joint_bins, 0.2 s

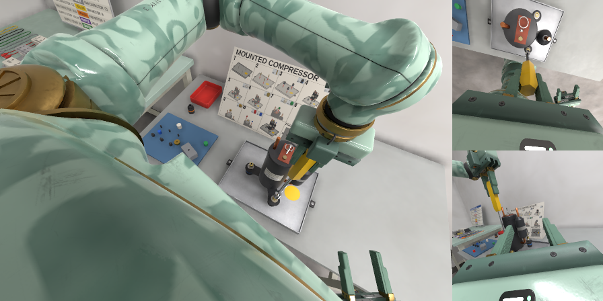R joints -34 11 3 113 150 -62 74, 293 -162 215, 68 69 25, 71 -70 1, 60. L joints 98 23 -89 122 129 -110 -29, 328 48 337, 0 0 -100, 27 -96 0, 28. Torso joints 404. Base. Head 44 59. Camera 94 47 665, 37 36 -86, 69 -72 0

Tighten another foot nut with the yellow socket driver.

128 128 128 128 128 128 128 139 137 131 126 129 139 132 144 3 128 128 128 128 128 128
